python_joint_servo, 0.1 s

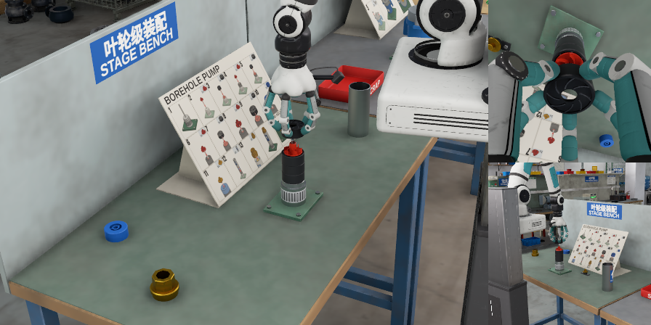R joints 2 19 142 0 19 -49, 380 -8 215, 0 0 -100, 67 74 0, 49, tips 0 -30 146, 28 -9 146, 19 26 146, -20 28 146, -31 -10 146. Torso joints 867. Base. Camera 9 1422 951, 29 -82 -49, -95 -30 -5
arm.servo_j([0.028, 0.327, 2.482, -0.005, 0.329, -0.859])
arm.gripper.move(0.049)
arm.move_thumb(0.000, -0.030, 0.146)
arm.move_index(0.028, -0.009, 0.146)
arm.move_middle(0.019, 0.026, 0.146)
arm.move_ring(-0.020, 0.028, 0.146)
arm.move_little(-0.031, -0.010, 0.146)
torso.move(0.867)
base.move(0.000, 0.000, 0.000)

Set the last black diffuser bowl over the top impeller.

arm.servo_j([0.025, 0.371, 2.473, -0.007, 0.294, -0.854])
arm.gripper.move(0.034)
arm.move_thumb(0.000, -0.020, 0.142)
arm.move_index(0.015, -0.005, 0.140)
arm.move_middle(0.009, 0.014, 0.141)
arm.move_ring(-0.011, 0.014, 0.141)
arm.move_little(-0.015, -0.004, 0.140)
